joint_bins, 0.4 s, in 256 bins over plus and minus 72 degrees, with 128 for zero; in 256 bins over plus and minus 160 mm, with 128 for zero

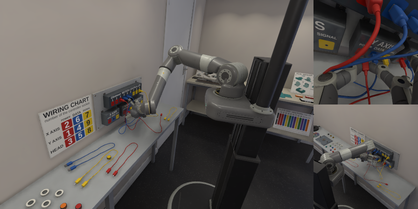R joints 39 79 45 116 59 -102 52, 664 -114 959, 68 -54 -50, -35 -83 43, 8, tips 0 -18 174, 30 96 176, 0 13 177, -30 95 176. Torso joints 949. Base. Camera 250 907 1523, 19 -89 -41, -97 -23 6

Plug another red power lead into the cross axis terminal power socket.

127 130 127 125 127 129 128 0 128 128 128 128 128 128 128 128 128 128 128 128 128 128 128 128
